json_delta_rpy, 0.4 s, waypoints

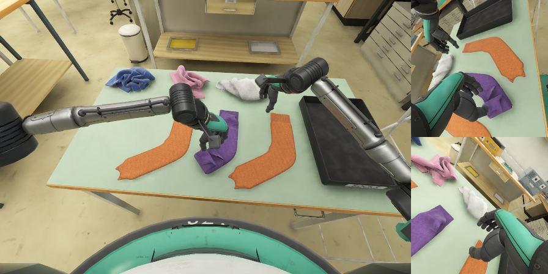R 536 -219 917, 0 0 -100, 100 7 0, 54, tips 15 12 124, 21 81 126, 4 81 125, -13 82 122, -28 84 109. L 367 -18 900, -10 15 -98, -53 83 18, 35, tips 15 -22 125, 21 -72 126, 4 -72 126, -12 -73 122, -28 -74 109. Base. Head 0 54. Camera 94 -1 1370, 54 0 -84, 0 -100 0

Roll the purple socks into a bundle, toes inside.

{"right": {"position": {"x": -0.3, "y": 0.5, "z": 0.3}, "thumb": {"thumb_x": -0.2, "thumb_y": -0.5, "thumb_z": 0.1}, "index": {"index_x": 0.2, "index_y": 0.7, "index_z": 0.0}, "middle": {"middle_x": -0.7, "middle_y": -0.3, "middle_z": -0.2}, "ring": {"ring_x": 0.0, "ring_y": 0.1, "ring_z": 0.0}, "little": {"little_x": 0.1, "little_y": 0.1, "little_z": 0.0}}, "left": {"position": {"x": -18.5, "y": 28.2, "z": -34.0}, "rotation": {"roll": -18.7, "pitch": -11.9, "yaw": 2.0}, "grip": 0.42, "thumb": {"thumb_x": 0.1, "thumb_y": 2.8, "thumb_z": 0.0}, "index": {"index_x": 0.5, "index_y": -2.0, "index_z": 0.0}, "middle": {"middle_x": 0.0, "middle_y": -2.5, "middle_z": 0.0}, "ring": {"ring_x": 0.0, "ring_y": -2.4, "ring_z": 0.0}, "little": {"little_x": 0.1, "little_y": -2.4, "little_z": -0.1}}, "base": {"forward": 0.0, "left": -0.1, "turn_left": 0.0}}
